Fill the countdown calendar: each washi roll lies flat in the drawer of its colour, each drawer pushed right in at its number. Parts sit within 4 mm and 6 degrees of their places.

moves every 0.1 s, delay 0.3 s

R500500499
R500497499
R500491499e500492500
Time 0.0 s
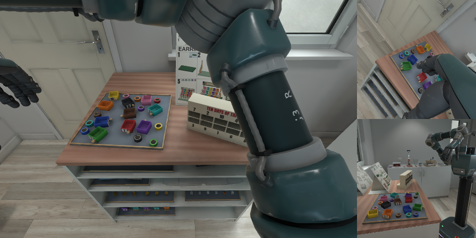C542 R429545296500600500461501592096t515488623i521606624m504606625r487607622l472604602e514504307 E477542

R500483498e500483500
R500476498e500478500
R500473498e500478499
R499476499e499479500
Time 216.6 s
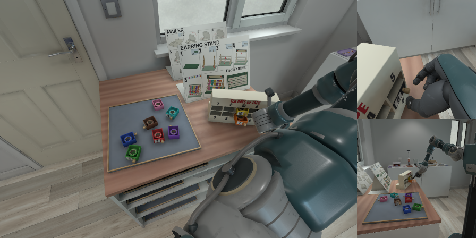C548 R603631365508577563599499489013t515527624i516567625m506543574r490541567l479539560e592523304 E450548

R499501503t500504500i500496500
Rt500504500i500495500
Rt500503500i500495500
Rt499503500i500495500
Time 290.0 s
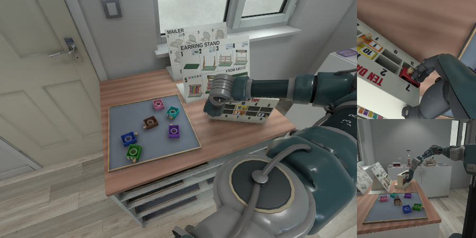C548 R543616381512536592495593464054t514509625i524578625m506579625r490540566l479539559e598545306 E450548

Rt503533493i500498500
Rt503534492
Rt503531493i500501500m499499500
R500503501i500503500m499500500
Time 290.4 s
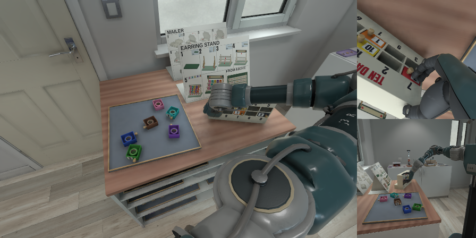C548 R543616382512527596496596473052t514511625i524578625m507579625r490540566l479539559e598546306 E450548

R500501499t504530493
R500498496497500500500i500502500
R499495493494500500500i500502500
R499493491489501501500i500501500
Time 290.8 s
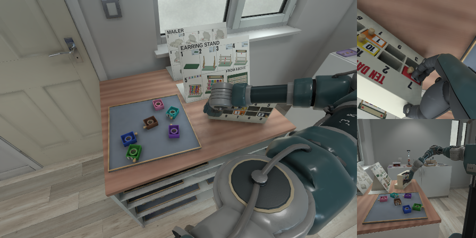C548 R544616382512527595496596473052t514513624i524580625m506581625r490540566l479539559e598545306 E450548

R499492490484501502500t503522495m500500501
R499491490481500503500t503517496m500501500
R498491492481500503500t502512498i500499500e500504502
R495492494481499502500t501505499m501501499
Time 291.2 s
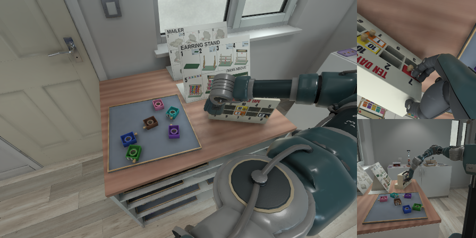C548 R543613380512538592495592462043t515523623i524582625m506580625r490540566l479539559e598544303 E450548

R489493496482498500500t499489503i500495500m501497500
R478498496483495497500t498477504i500502500m500502500
R465505497485492495500t498478503m500504500
R457509497486491493500t499485501
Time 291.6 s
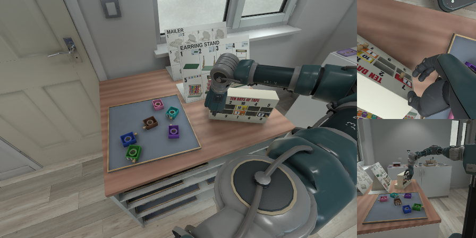C548 R542611376510562578493578438031t517535621i524581625m506581625r490540566l479539559e598546305 E450548

R455511497486491492500i500502500m500502500
R453511497486491491500
R453512497487491490500
R452512497487491489500
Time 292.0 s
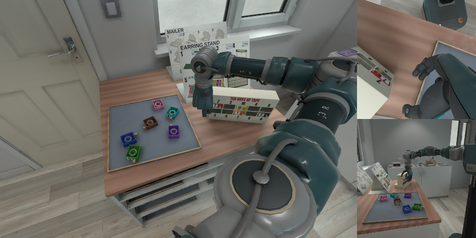C548 R528614374508577563507563422058t515511624i524583625m506584625r490540566l479539559e588549318 E450548

R452512496488491489500
R450512496488491489500
R450513496488492488500e432515521
R448514496489493487500e426509516
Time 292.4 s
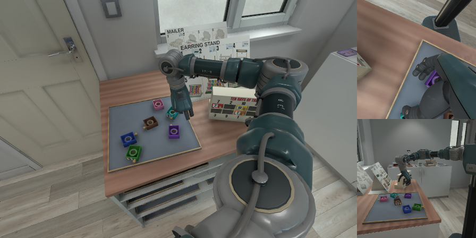C548 R508619373513587548526544414059t515510624i524584625m506584625r490540566l479539559e567557334 E450548

R447514495490493486500e420501510
R446514495491493485500e413497502
R447513496492493485500e408499492
R454512496493494487500e415502483
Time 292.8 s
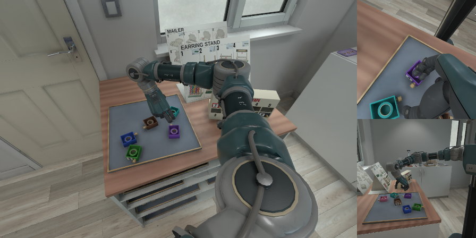C548 R487625371524591534542522412059t515510624i524584625m506584625r490540566l479539559e539563343 E450548

R463509496495496490500e426502477
R479504497498498495500e454502483
R492500498e481500492
Re496500498
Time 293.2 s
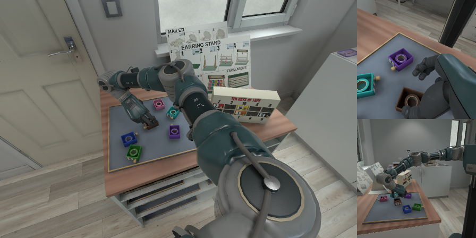C548 R468631369540588526552502415059t515510624i524584625m506584625r490540566l479539559e503563341 E450548

hold
hold
hold
hold
